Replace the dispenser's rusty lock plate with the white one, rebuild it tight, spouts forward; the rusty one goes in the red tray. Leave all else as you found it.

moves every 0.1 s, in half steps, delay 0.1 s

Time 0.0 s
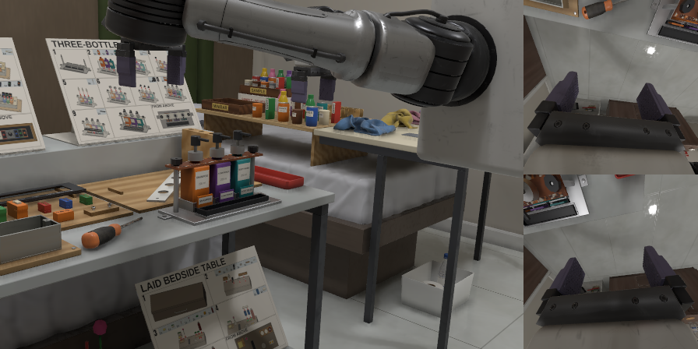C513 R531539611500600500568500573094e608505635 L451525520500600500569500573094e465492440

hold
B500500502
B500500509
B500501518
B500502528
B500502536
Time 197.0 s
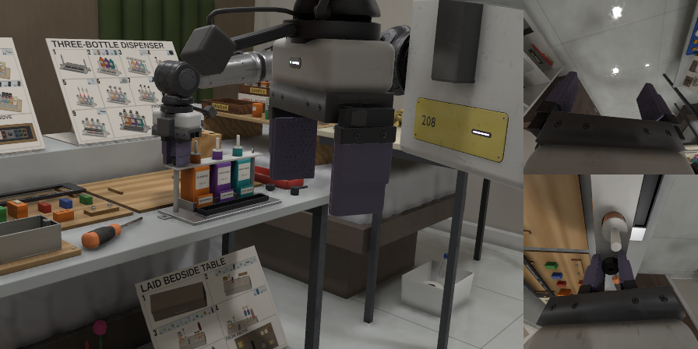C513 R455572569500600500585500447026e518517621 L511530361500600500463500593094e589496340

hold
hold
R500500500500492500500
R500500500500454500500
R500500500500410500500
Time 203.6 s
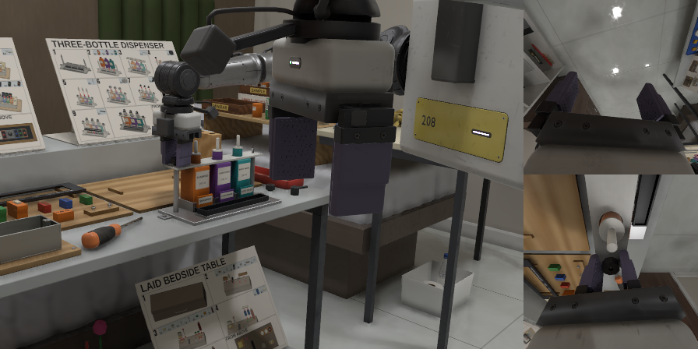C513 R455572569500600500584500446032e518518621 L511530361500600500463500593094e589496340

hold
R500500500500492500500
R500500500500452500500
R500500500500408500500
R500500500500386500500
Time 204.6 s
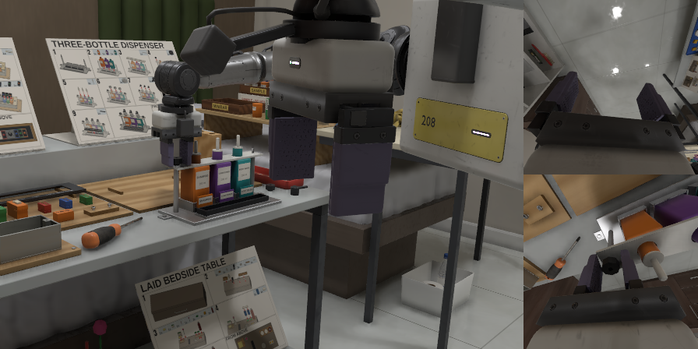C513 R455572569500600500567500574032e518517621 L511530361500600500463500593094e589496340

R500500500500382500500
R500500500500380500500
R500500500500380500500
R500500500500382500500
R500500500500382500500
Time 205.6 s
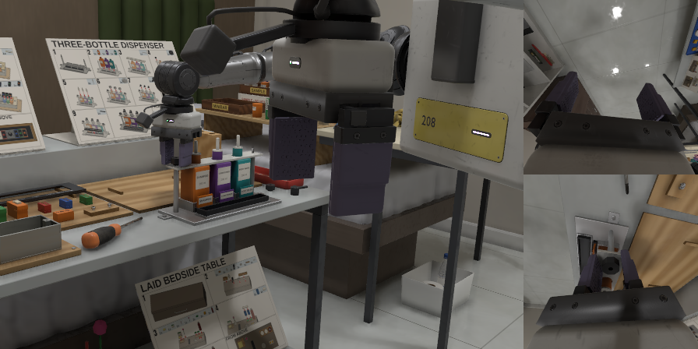C513 R455572569500600500404501527032e518518621 L511530361500600500463500593094e589496340

R500500500500380500500
R500500500499382502500
R500500500499382502500
R500500500502388501468
R500500500502428501500
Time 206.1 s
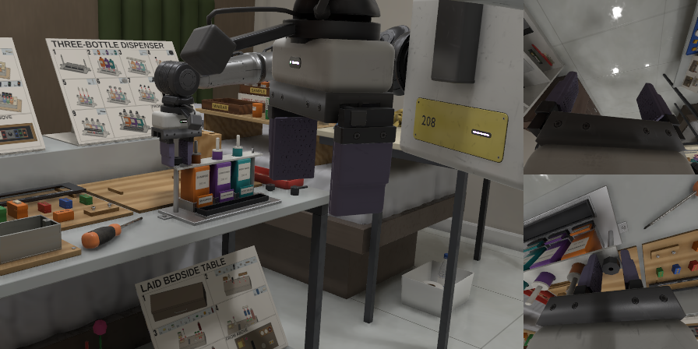C513 R455572569500600500437500423032e518518621 L511530361500600500463500593094e589496340

R500500500500472500500
hold
hold
hold
hold
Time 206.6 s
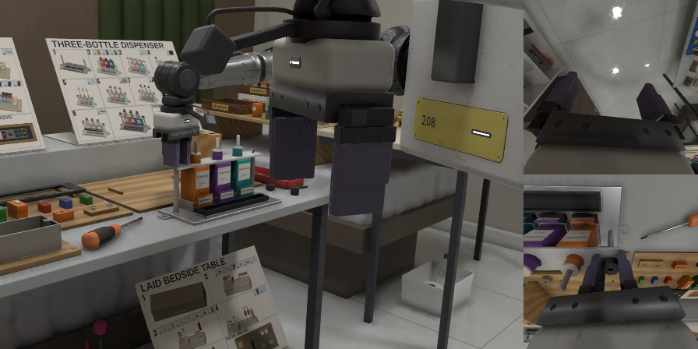C513 R455572569500600500447500415023e518518621 L511530361500600500463500593094e589496340

hold
R500500500500548500500
R500500500500596500500
R500500500500616500500
R500500500500618500500
R500500500500620500500
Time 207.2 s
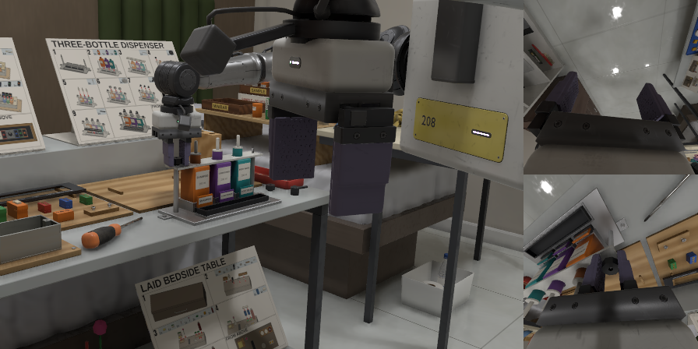C513 R455572569500600500403500474023e518518621 L511530361500600500463500593094e589496340

R500500500500620500500
R500500500500618500500
R500500500500620500500
R500500500500620500500
R500500500500620500500
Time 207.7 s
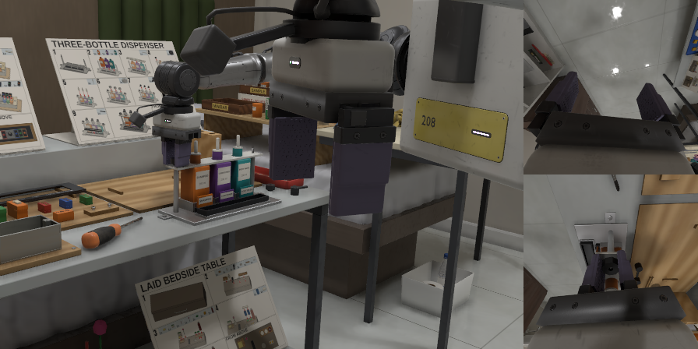C513 R455572569500600500431500573023e518518621 L511530361500600500463500593094e589496340

R500500500500620500500
R500500500500618500500e499492502
R500500500500618500500
R500500500500620500500
R500500500500620500500
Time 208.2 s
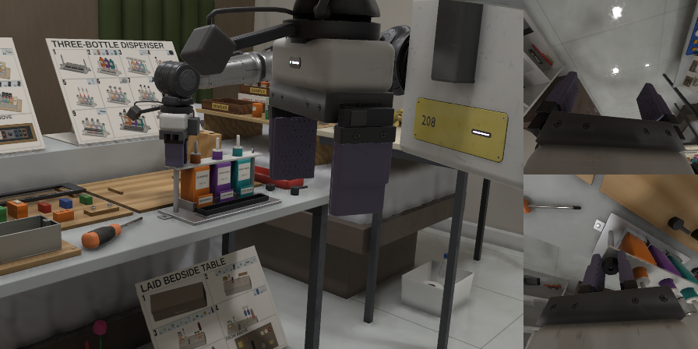C513 R455572569500600500531500595023e518517621 L511530361500600500463500593094e589496340

R500500500500620500500
R500500500500620500500
R500500500500620500500
R500500500500618500500
R500500500500618500500
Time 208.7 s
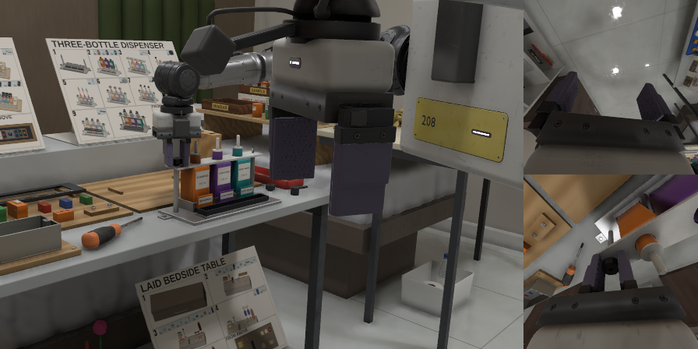C513 R455572569500600500598500519023e518518621 L511530361500600500463500593094e589496340

R500500500500620500500
R500500500500612500510
R500500500500572500509
R500500500500528500500
hold
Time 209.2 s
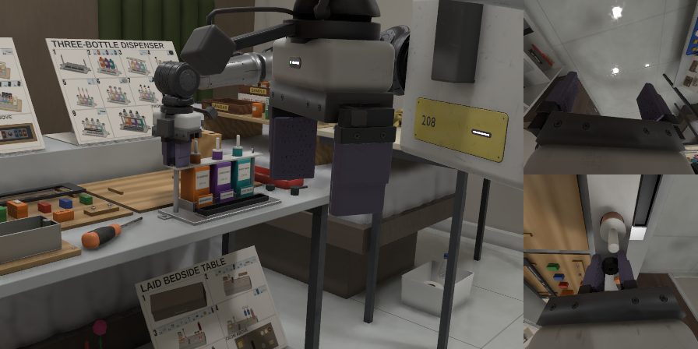C513 R455572569500600500585500447027e518518621 L511530361500600500463500593094e589496340

hold
hold
R500500500500492500500
R500500500500452500500
R500500500500408500500
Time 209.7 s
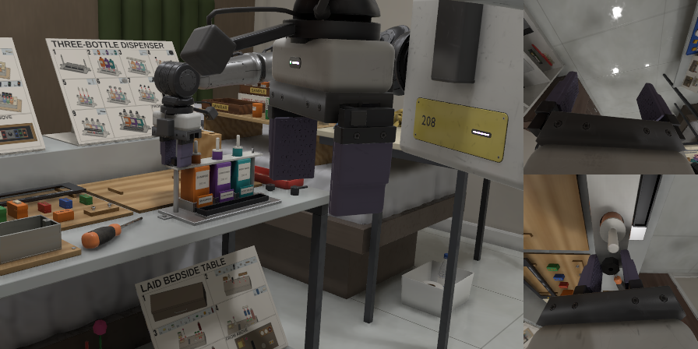C513 R455572569500600500591500458032e518518621 L511530361500600500463500593094e589496340

R500500500500386500500
R500500500500382500500
R500500500500382500500
R500500500500380500500
R500500500500380500500
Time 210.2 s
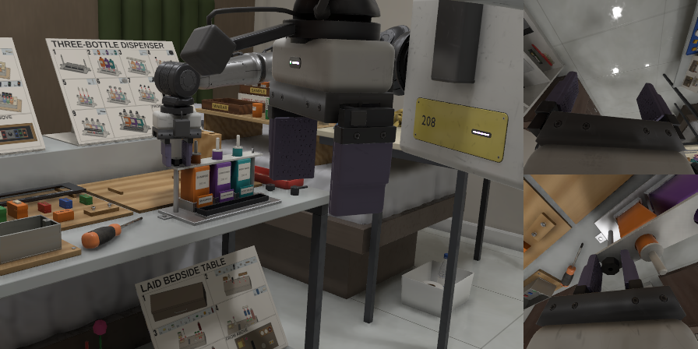C513 R455572569500600500587500549032e518518621 L511530361500600500463500593094e589496340

R500500500500382500500
R500500500500382500500
R500500500500380500500
R500500500500380500500
R500500500500380500500
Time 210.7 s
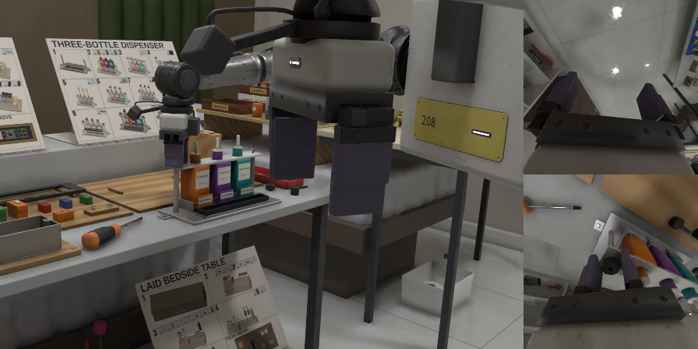C513 R455572569500600500488500599032e518518621 L511530361500600500463500593094e589496340

R500500500500382500500
R500500500500380500500
R500500500500382500500
R500500500500382500500
R500500500500382500500
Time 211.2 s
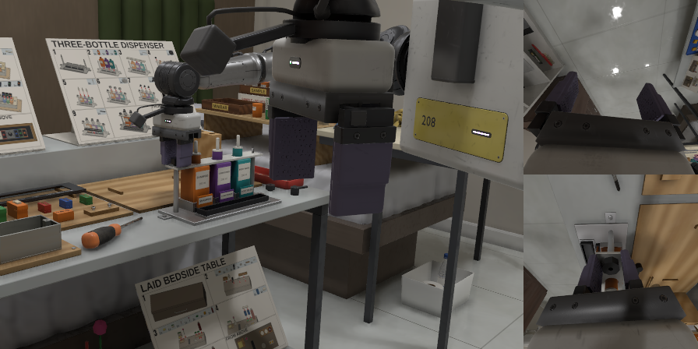C513 R455572569500600500407500537032e518518621 L511530361500600500463500593094e589496340

R500500500500380500500
R500500500500380500500
R500500500499382502500
R500500500499382502500
R500500500502390501468
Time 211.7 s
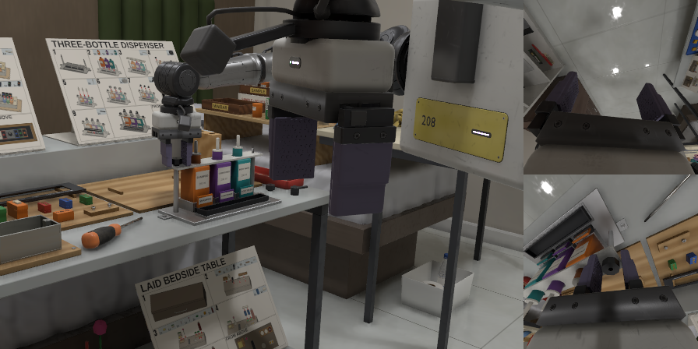C513 R455572569500600499423500436032e518518621 L511530361500600500463500593094e589496340

R500500500502428501500
hold
hold
hold
R500500500500500500500
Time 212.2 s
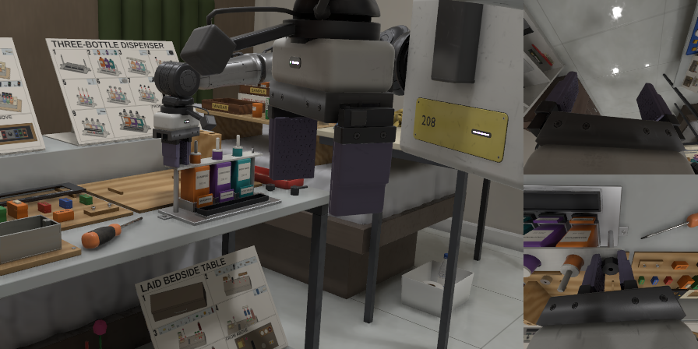C513 R455572569500600500447500415023e518518621 L511530361500600500463500593094e589496340

R500500500500508500500
R500500500500550500500
R500500500500596500500
R500500500500620500500e499492502
R500500500498624499500
R500500500498624499500
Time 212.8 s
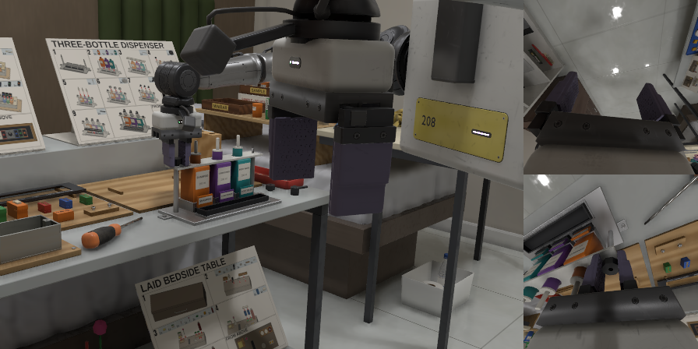C513 R455572569500600500406500467023e518517621 L511530361500600500463500593094e589495340

R500500500500624500500
R500500500500624500500
R500500500498626499500
R500500500498626499500
R500500500500624500500
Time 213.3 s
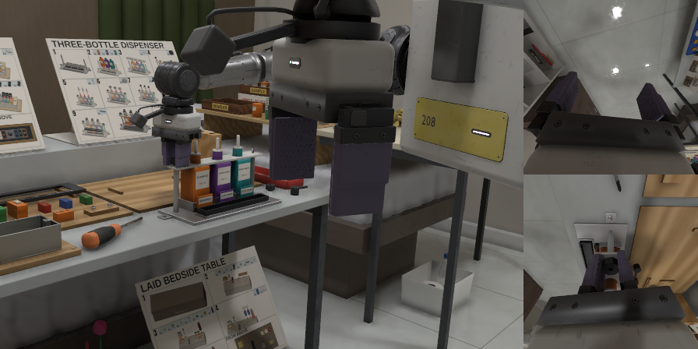C513 R455572569500600500429500571023e518517621 L511530361500600500463500593094e589495340

R500500500500624500500
R500500500500626500500
R500500500500626500500
R500500500500626500500
R500500500500624500500
